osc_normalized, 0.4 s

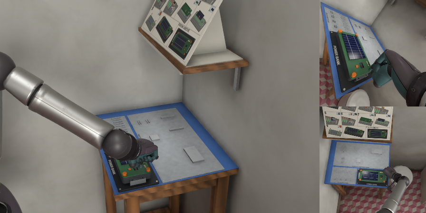R 509 -144 66, 19 10 -98, 87 45 21, 0, tips 21 44 80, 18 45 124, 6 43 75, -10 40 66, -22 39 60. Base. Camera -9 -928 771, 53 71 -47, 80 -60 0

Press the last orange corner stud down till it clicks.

[-0.242, 0.078, -0.079, 0.001, 0.008, -0.003, 1.00, 0.000, 0.000, 0.000, 0.007, -0.002, -0.001, 0.000, 0.000, 0.000, 0.000, 0.000, 0.000, 0.000, 0.000, 0.000, 0.000, 0.000, 0.000]
